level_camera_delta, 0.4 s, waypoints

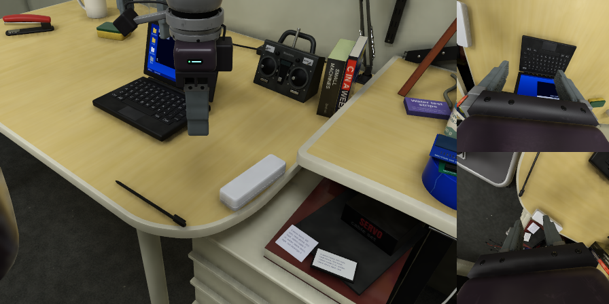R -36 297 453, 0 100 -1, -4 1 100, 41. L -145 248 690, 0 100 0, -79 0 61, 94. Camera 482, 1 62 78, 100 -2 0

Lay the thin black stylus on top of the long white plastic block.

R417574506501550500500 L500500500500500500500
